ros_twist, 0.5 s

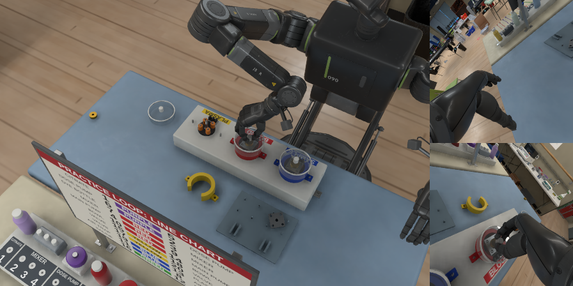R 395 -178 130, 1 0 -100, 50 -86 0, 6, tips 15 35 124, 24 54 125, 6 58 125, -10 43 56, -22 42 51. L 437 328 179, 0 0 -100, -100 0 0, 96, tips 15 12 123, 21 -106 124, 4 -106 125, -13 -107 122, -28 -104 102. Base. Camera 1130 148 1200, -50 -31 -81, -53 85 0

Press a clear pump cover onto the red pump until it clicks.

right_twist: {linear: {x: 0.001, y: 0.000, z: 0.022}, angular: {x: 0.00, y: 0.00, z: 0.00}}
right_gripper: {position: 0.000}
right_thumb: {thumb_x: 0.000, thumb_y: 0.000, thumb_z: 0.000}
right_index: {index_x: 0.000, index_y: 0.000, index_z: 0.000}
right_middle: {middle_x: 0.000, middle_y: 0.000, middle_z: 0.000}
right_ring: {ring_x: 0.000, ring_y: 0.000, ring_z: 0.000}
right_little: {little_x: 0.000, little_y: 0.000, little_z: 0.000}
left_twist: {linear: {x: 0.003, y: -0.001, z: -0.001}, angular: {x: 0.00, y: 0.00, z: 0.00}}
left_gripper: {position: 0.096}
left_thumb: {thumb_x: 0.000, thumb_y: 0.000, thumb_z: 0.000}
left_index: {index_x: 0.000, index_y: 0.000, index_z: 0.000}
left_middle: {middle_x: 0.000, middle_y: 0.000, middle_z: 0.000}
left_ring: {ring_x: 0.000, ring_y: 0.000, ring_z: 0.000}
left_little: {little_x: 0.000, little_y: 0.000, little_z: 0.000}
cmd_vel: {linear: {x: 0.000, y: 0.000}, angular: {z: 0.000}}
